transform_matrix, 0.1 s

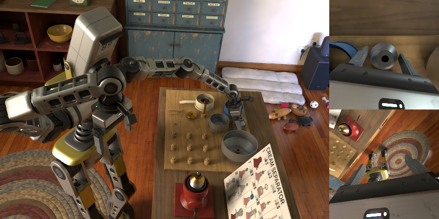R 354 -192 1330, 0 0 -100, 0 -100 0, 110. L 468 650 825, 35 13 -93, 35 -94 0, 84. Base. Camera 840 -676 2036, -41 63 -66, 82 57 4
right matrix: 1.000 0.000 0.000 0.354 0.000 -1.000 0.001 -0.192 0.000 -0.001 -1.000 1.330; gripper: 0.110
left matrix: 0.868 0.351 0.351 0.468 0.326 -0.936 0.129 0.650 0.374 0.002 -0.927 0.825; gripper: 0.084
base: 0.000 0.000 0.000

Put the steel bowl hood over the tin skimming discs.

left matrix: 0.868 0.351 0.351 0.468 0.326 -0.936 0.130 0.650 0.374 0.001 -0.927 0.823
